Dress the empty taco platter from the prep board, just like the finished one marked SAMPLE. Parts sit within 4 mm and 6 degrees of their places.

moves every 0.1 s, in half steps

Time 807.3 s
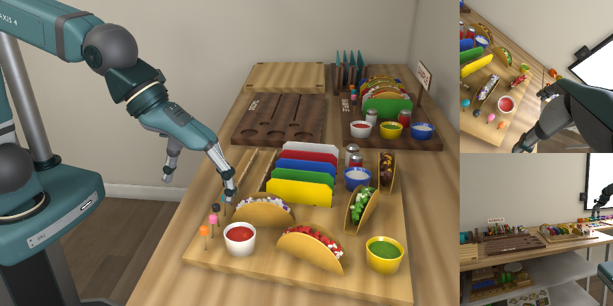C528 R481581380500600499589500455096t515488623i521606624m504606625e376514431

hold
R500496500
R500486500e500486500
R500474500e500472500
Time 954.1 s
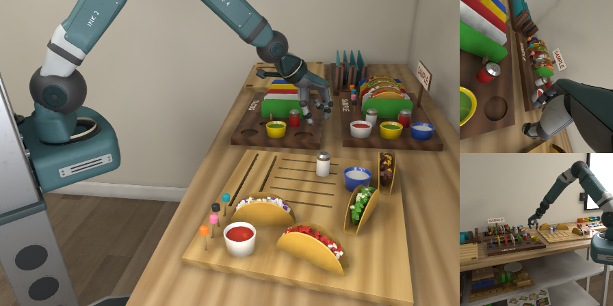C528 R552601486516597480587496548024t515520624i515574626m506543574e453495466

R542494400505526507500
R542494400505526507500
R541496402505524505500
R538496407503522505500
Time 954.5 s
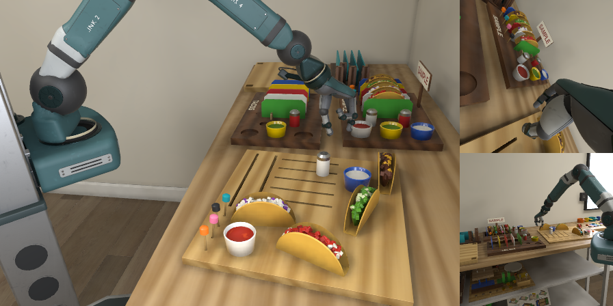C528 R561600465507598482595499530024t515520624i515574626m506543574e458498458

R532496422503518505500
R522498443504514503500
R514498466502508500500
hold
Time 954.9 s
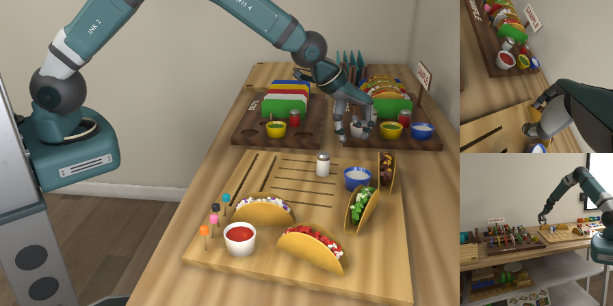C528 R565600455503599483598500522024t515520624i515574626m506543574e461501454

hold
hold
hold
R489500494500502500500t500498500i500502499
R475500490
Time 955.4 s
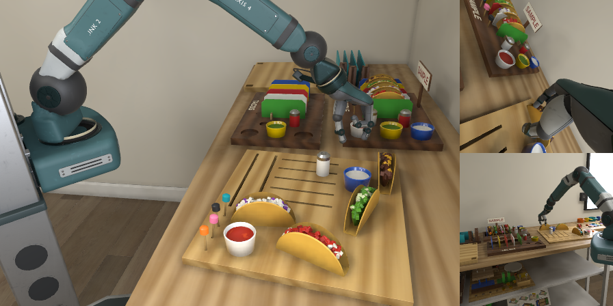C528 R564600454503599483598500521024t515520624i515574626m506543574e460501453

R458498485500502500500t500498500i500502500
R447498479500504500500
R439500475500504500500
R441500476500504500500
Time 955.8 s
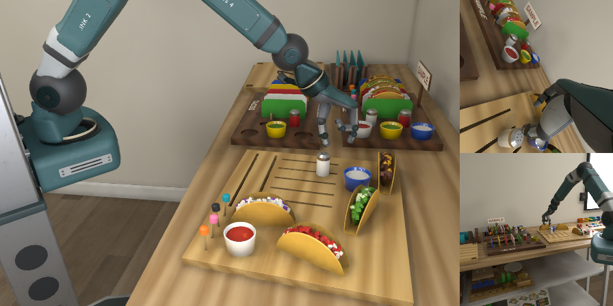C528 R553600450503599483598500519027t515518624i515576626m506543574e453495452

R455500480500504500500
R472500487
R487500494500502502500
R496500497
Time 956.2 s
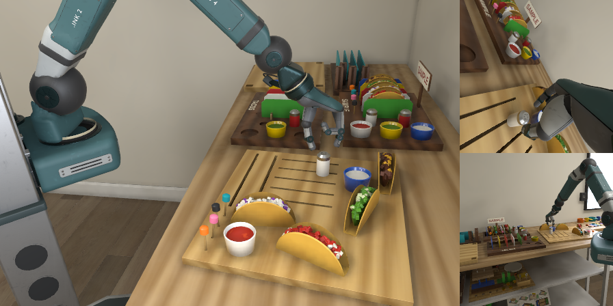C528 R546600447503598483599500517027t515518624i515576626m506543574e449491451

hold
hold
hold
R500506500
R500514498
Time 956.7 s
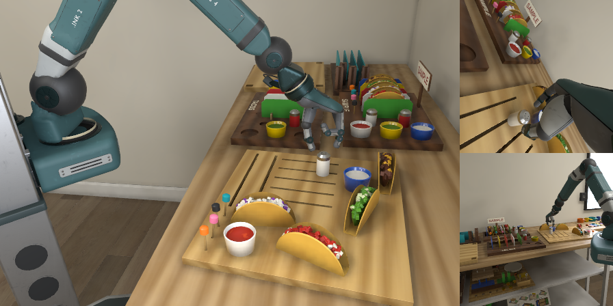C528 R546601447503599483599500516027t515518624i515576626m506543574e449492451

R500518498
R500518498
R500520500
R500524500
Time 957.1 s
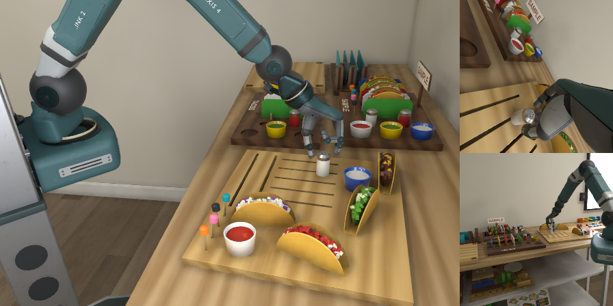C528 R546605447502599483599500516027t515518624i515576626m506543574e452493451

R500522500
R500516500
hold
hold
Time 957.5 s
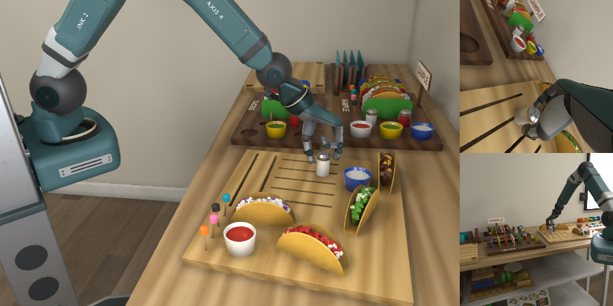C528 R546608447503599483599500516027t515518624i515576626m506543574e454495451

hold
Rt500505500i500495500
hold
Rt500505500i500495500
Rt500504500i500494500
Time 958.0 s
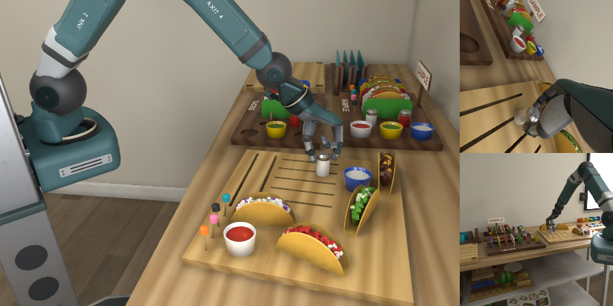C528 R546608447503599483599500516020t515522624i515571626m506543574e453495451

Rt500504500
Rt500504500i500494500
Rt500504500i500494500
Rt500502499i500496499
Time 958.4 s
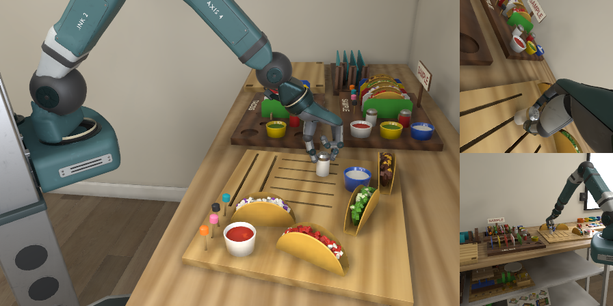C528 R546608447503599483599500516015t515525625i515566626m506543574e453495451

Rt501506499i501493498m500500497
Ri501494498
R500498500t501509498i501493498m500500497
R500494500t500508498m500500497
